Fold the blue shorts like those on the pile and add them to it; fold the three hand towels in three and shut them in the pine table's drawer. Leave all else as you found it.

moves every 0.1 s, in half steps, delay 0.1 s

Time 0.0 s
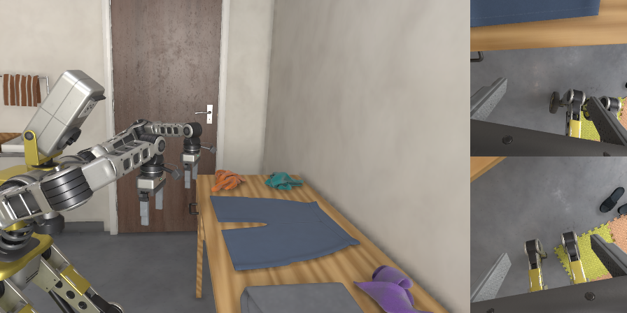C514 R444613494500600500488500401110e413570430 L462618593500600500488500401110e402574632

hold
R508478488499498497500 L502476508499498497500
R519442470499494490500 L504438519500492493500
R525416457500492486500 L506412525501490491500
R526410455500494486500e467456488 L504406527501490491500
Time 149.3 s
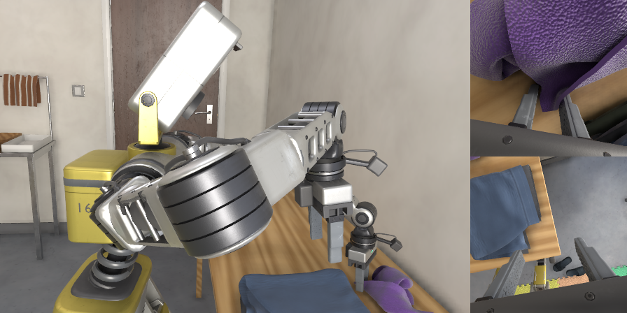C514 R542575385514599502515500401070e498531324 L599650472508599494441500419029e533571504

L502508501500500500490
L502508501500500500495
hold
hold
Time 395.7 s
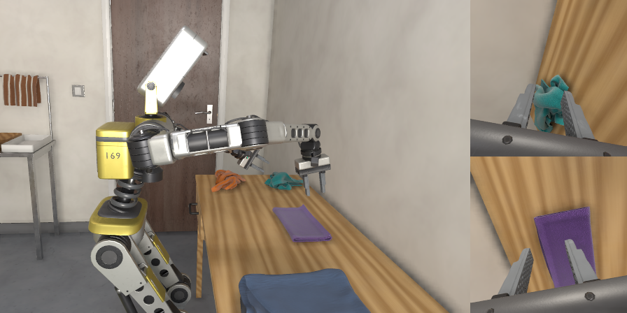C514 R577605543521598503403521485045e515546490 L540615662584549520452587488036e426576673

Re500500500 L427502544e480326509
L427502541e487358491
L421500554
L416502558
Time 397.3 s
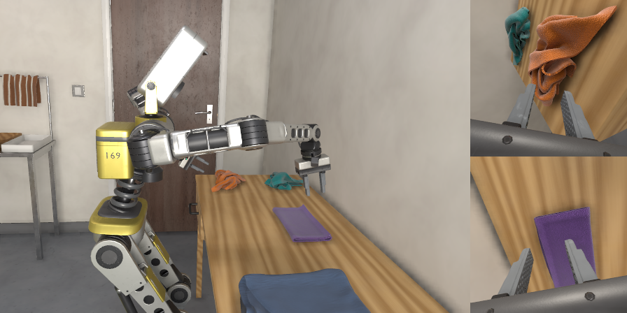C514 R577606543521598503403521485045e515546490 L465631688584550520452587488036e391538661

L427554480500500504500
L442564465499500509500
L448568460499500509500
L449568458497500508500e527538524
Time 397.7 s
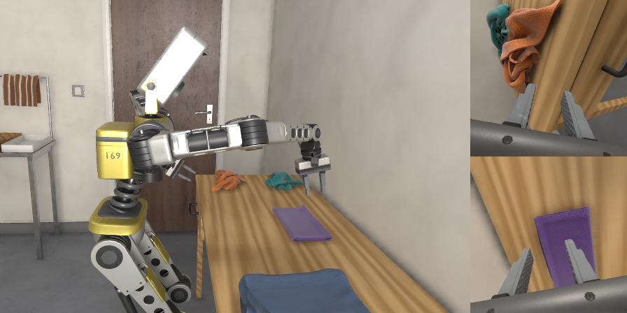C514 R577606543521598503403521485045e515546490 L451644682582553520448585488036e393544664

L449568458497500508500e556544535
L454562457498500506500e574552540
L474552455500500504500e576554534
L491540454e570556523
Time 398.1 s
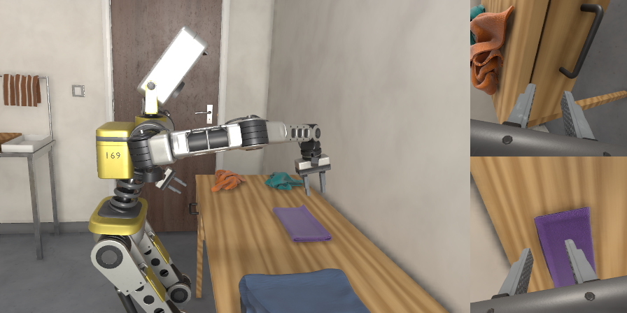C514 R577605543521598503403521485045e515546490 L442656673580557519445582487036e407554671

L498536451e563558516
L500534452
L500534452
L499532457e530554498
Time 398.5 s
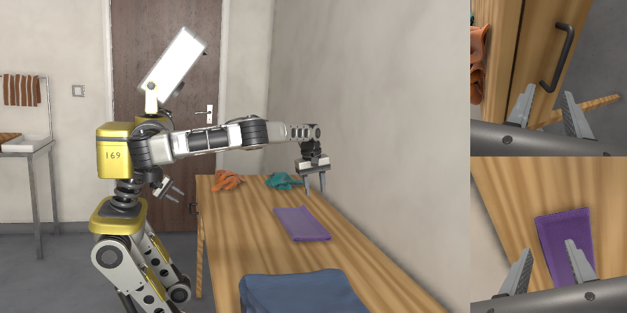C514 R577605543521598503403521485045e515546490 L442664662580557519445582487036e419568674

L499518476
hold
L503500499
hold
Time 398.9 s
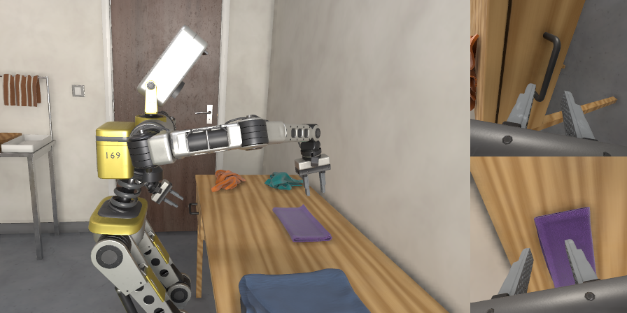C514 R577606543521598503403521485045e515546490 L441667659580557519445582487036e421572674

L507504500500500500496
L528520504
L548534507e506514499
L555538507499500502500e504516498
L549536505e507518497
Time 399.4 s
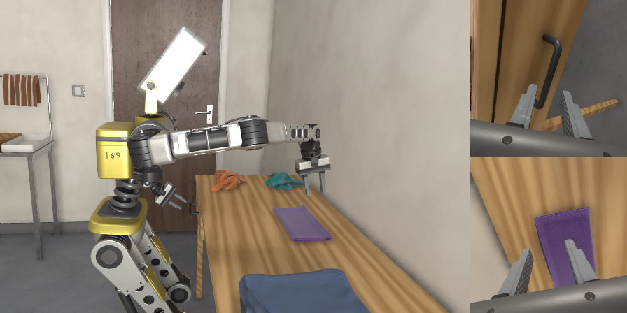C514 R577606543521598503403521485045e515546490 L449671660580557519445582487032e422575673

L539526506e507516497
L526520507
L523516505
L521514504
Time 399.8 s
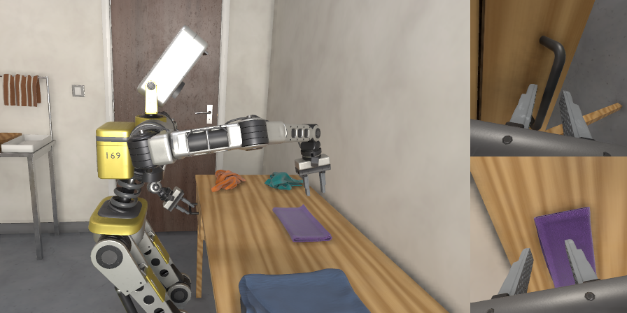C514 R577606543521598503403521485045e515546490 L456677661580558519444582486032e423578673

hold
hold
L500500500500500500468
hold
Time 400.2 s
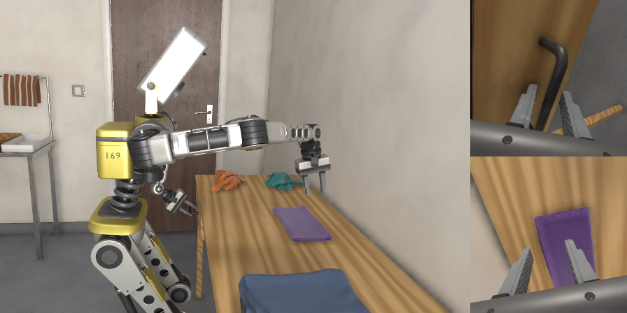C514 R577606543521598503403521485045e515546490 L458678662580558519444582486032e424578672

hold
hold
hold
hold
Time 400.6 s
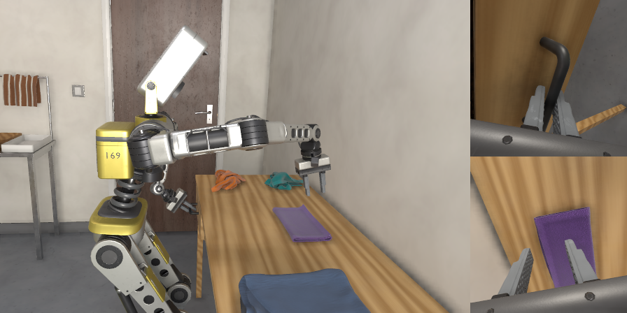C514 R577606543521598503403521485045e515546490 L459678662580557519444582488012e424578672

L496504500
L492504497
L488504497
L482506495494496501500
L477506495
L473506494
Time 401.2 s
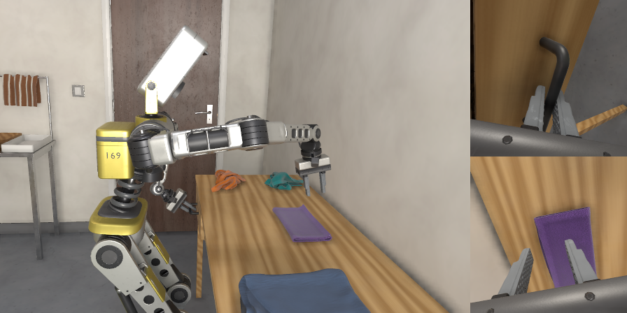C514 R577606543521598503403521485045e515546490 L459678662581556519445583489012e424579672

L465506495495494504500
L450506492
L438506489495496504500
L434506489
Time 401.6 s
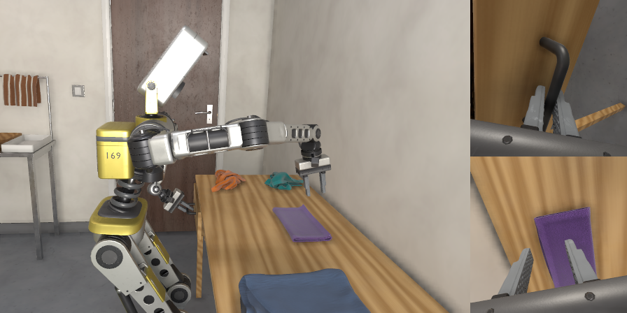C514 R577606543521598503403521485045e515546490 L453678661580556519445583488012e423580672

L434506489
L434506489497498505500
L434506489
L434506489
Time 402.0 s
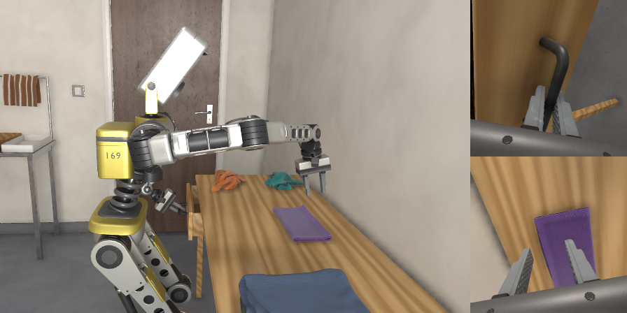C514 R577606543521598503403521485045e515546490 L443678659580556520445582489012e422582671

L434506489
L434506489
L435506487497498505500
L435504487
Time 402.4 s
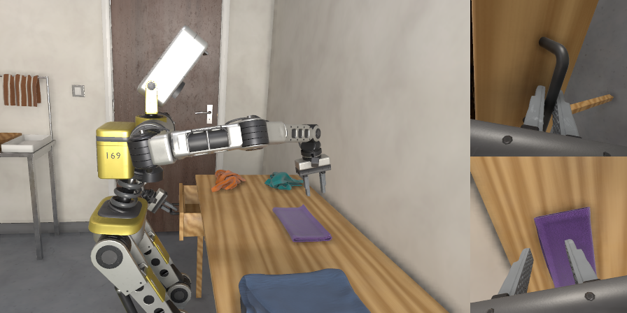C514 R577606543521598503403521485045e515546490 L433678658580556520444583490012e420586670

L435504487
L435504487
L435504487
L435504487
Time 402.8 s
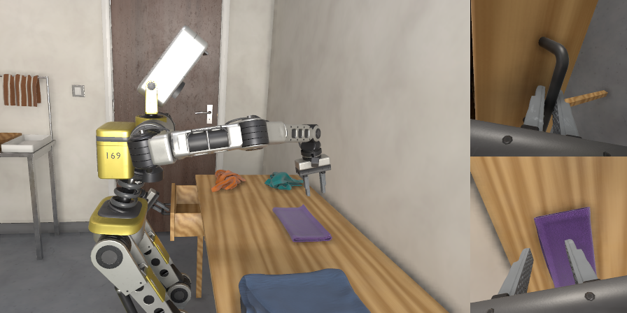C514 R577606543521598503403521485045e515546490 L424678656580557520444582490012e418590668

L435502487
L436502488
L439502487
L448502488
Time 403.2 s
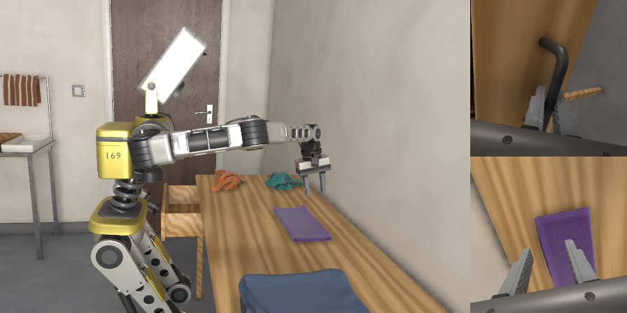C514 R577606543521598503403521485045e515546490 L414678655580557520444582490012e414594665

L456502491
L459502490
L461502490
hold
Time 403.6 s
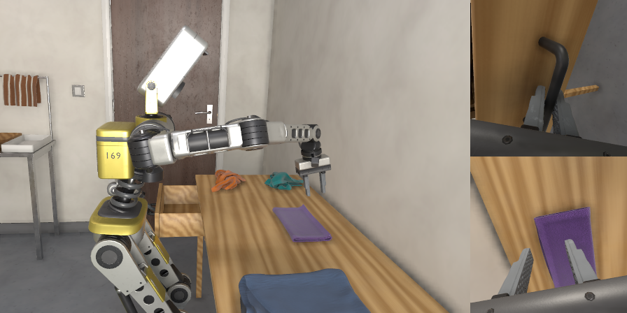C514 R577606543521598503403521485045e515546490 L408678654580557520444582490012e412596663

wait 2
L483502494
L478500493
L474500493
L472500492e484500495
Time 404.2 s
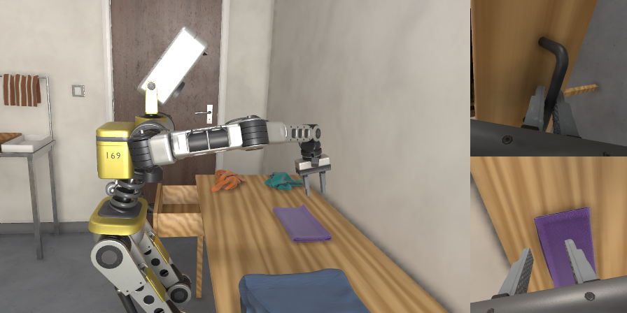C514 R577606543521598503403521485045e515546490 L407678654580557520444582490012e411597663

L472500492e482498495
L470500491e482500495
L472500492e486502496
L472500492e487504494
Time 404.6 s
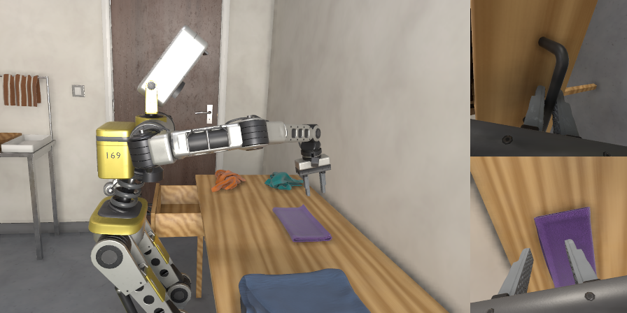C514 R577606543521598503403521485045e515546490 L405678653580557520444582490012e409597662

L472500492e484500495
L472500492e484498495
L472500492e484500495
L472500492e484500495
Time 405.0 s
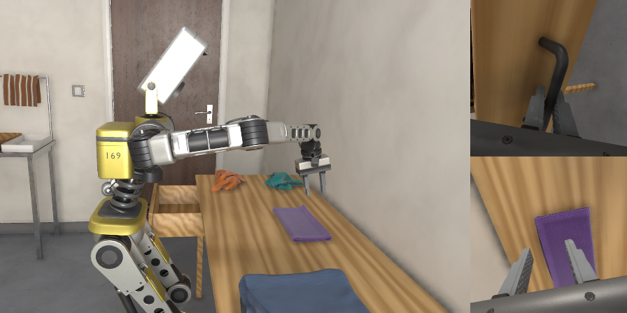C514 R577606543521598503403521485045e515546490 L403678653580557520444582490012e406597662

L472500492e484500495
L472500492e485500493
L470500491e485500493
L472500492
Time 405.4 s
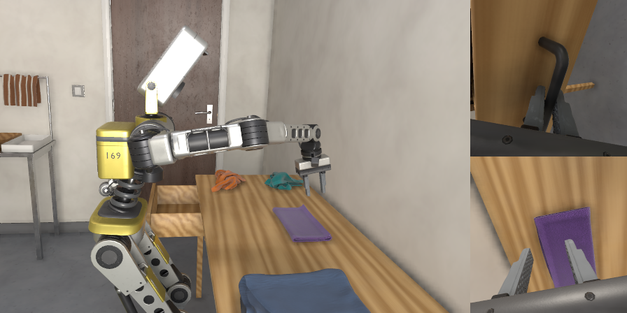C514 R577606543521598503403521485045e515546490 L400678653580557520444582490012e404596661

L472500492
L472500492
L470500491
L470500491
